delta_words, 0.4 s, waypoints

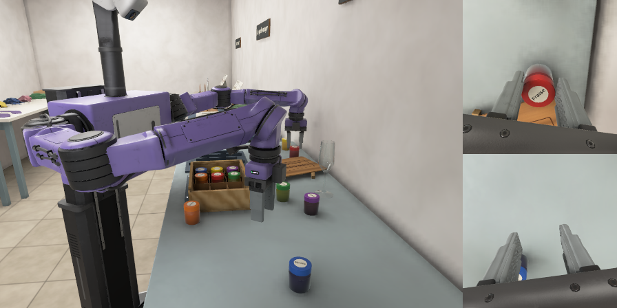R 68 330 620, 0 100 0, 48 0 88, 51. L 285 384 1334, 0 100 0, 99 0 -16, 43. Base. Camera 434, 0 30 95, 100 1 0

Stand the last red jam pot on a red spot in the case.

R right 55 down 10 near 110 cw 11 L right 0 tipaway 0 close 2 B500500500
